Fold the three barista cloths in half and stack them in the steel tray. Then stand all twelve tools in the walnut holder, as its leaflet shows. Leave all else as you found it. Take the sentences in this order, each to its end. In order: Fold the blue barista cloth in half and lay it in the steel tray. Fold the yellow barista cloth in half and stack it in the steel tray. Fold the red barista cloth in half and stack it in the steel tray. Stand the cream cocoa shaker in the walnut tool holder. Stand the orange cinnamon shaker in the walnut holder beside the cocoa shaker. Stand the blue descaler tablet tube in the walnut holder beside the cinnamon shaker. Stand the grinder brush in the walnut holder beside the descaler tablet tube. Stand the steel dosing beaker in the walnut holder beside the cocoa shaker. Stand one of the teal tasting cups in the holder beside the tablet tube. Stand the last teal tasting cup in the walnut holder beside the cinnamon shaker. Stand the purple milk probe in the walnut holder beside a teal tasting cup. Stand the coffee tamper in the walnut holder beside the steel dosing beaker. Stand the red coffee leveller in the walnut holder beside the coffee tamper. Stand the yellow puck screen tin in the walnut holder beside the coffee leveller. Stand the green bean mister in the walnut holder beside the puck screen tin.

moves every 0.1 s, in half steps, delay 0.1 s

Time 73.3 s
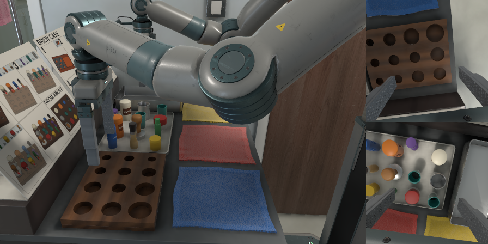C527 R465596523500600500502500600128e546555528 L454596403500600500496500400128e522536351

R533508457500480500500 L537510493500520500500
R543512442500472500493 L548514492500528500495
R553516430500466500500 L560518492500534500500
R558520422500462500495 L564518492500538500494
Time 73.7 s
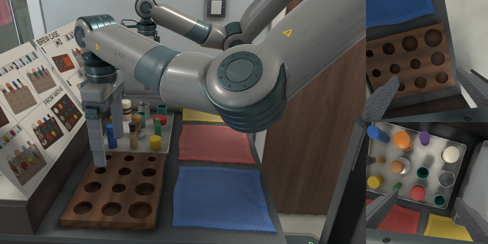C527 R471598515500600500488500599116e551559526 L460598402500600500482500402117e525538347

R560520419500460500500 L570520491500540500500
R562522418500458500495 L570520491500542500495
R561522416500458500500e531518499 L570522491502542499500
R561522416499458498494e523508517 L570522491502542499495
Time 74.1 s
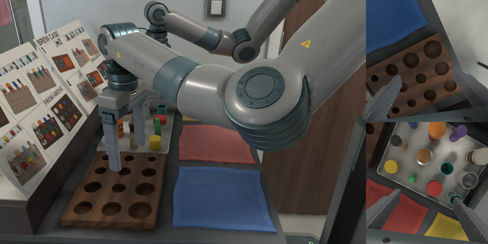C527 R481602501500600501465499594106e558564524 L472602400499600500460499409106e531541339

R561522416499458498500e514498533 L570522491501542497500
R562522418497458499495e506490540 L571522493499542498495
R562522418497458499500e500484541 L570520494500542500500
R562522418497460499495e492480539 L571522493500542500494
